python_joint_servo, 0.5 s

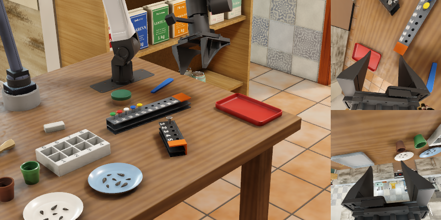R joints 0 -30 131 42 88 -5, 314 -298 945, 60 3 -80, -9 100 -3, 75. L joints -35 -13 129 49 59 66, 327 340 930, 48 -30 -83, -88 -20 -43, 75. Camera 1319 -570 1476, -69 57 -45, 64 77 -2
right.servo_j([0.003, -0.517, 2.281, 0.729, 1.540, -0.092])
right.gripper.move(0.075)
left.servo_j([-0.620, -0.224, 2.256, 0.853, 1.026, 1.155])
left.gripper.move(0.075)

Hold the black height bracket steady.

right.servo_j([0.069, -0.513, 2.275, 0.729, 1.540, -0.092])
right.gripper.move(0.026)
left.servo_j([-0.613, -0.209, 2.242, 0.853, 1.026, 1.028])
left.gripper.move(0.066)
